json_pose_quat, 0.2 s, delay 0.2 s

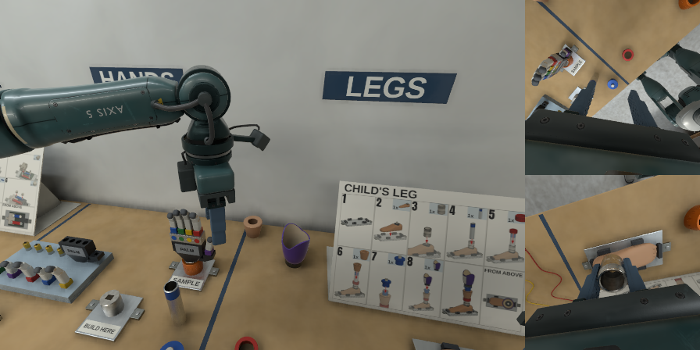R 389 -376 126, -1 0 -100, 2 100 0, 37. L 420 154 307, -1 2 -100, -86 -50 -1, 57. Base. Camera 119 17 570, 87 16 -47, 19 -98 0
{"right": {"position": [0.389, -0.376, 0.126], "rotation": [0.006, -0.010, -1.000, -0.002], "gripper": 0.037}, "left": {"position": [0.420, 0.154, 0.307], "rotation": [0.009, -0.867, 0.498, 0.009], "gripper": 0.057}, "base": [0.000, 0.000, 0.000]}

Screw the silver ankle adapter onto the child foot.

{"right": {"position": [0.439, -0.399, 0.117], "rotation": [0.001, -0.017, -1.000, 0.001], "gripper": 0.000}}
